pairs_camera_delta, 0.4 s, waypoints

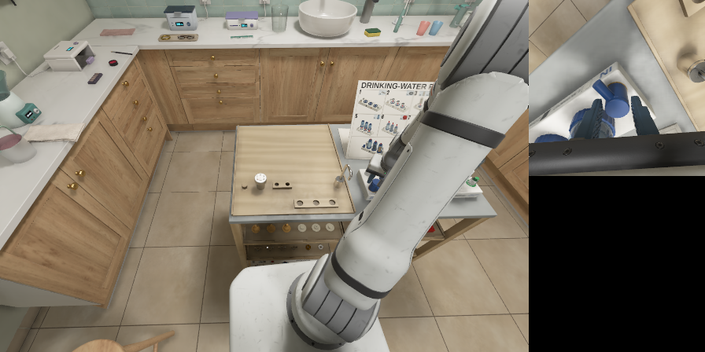R 388 22 769, 10 45 89, -87 -40 29, 37. Base. Camera 702, 0 -61 -80

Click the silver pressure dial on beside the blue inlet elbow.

position x=+0 y=-3 z=-4 rotation rx=-0.1 ry=+0.1 rz=+0.1 grip=+3 | base forward=+0 left=+0 turn_left=+0.0
